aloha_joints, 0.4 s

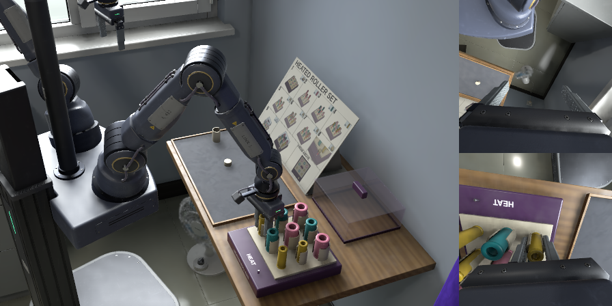R joints 30 26 -20 109 -10 32 -33, 318 -477 71, -1 0 -100, 10 99 0, 31. L joints -32 -15 -16 111 -23 90 19, 282 256 370, 0 0 -100, 0 100 0, 110. Torso joints 531. Base. Camera -458 -1268 1161, 51 62 -60, 78 -62 2
[-0.566, -0.263, -0.271, 1.932, -0.403, 1.576, 0.329, 1.00, 0.520, 0.460, -0.341, 1.905, -0.174, 0.556, -0.571, 0.28, 0.531, 0.000, 0.000, 0.000]

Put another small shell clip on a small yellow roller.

[-0.566, -0.263, -0.270, 1.932, -0.403, 1.576, 0.329, 1.00, 0.521, 0.473, -0.341, 1.899, -0.174, 0.554, -0.569, 0.37, 0.530, 0.000, 0.000, 0.000]
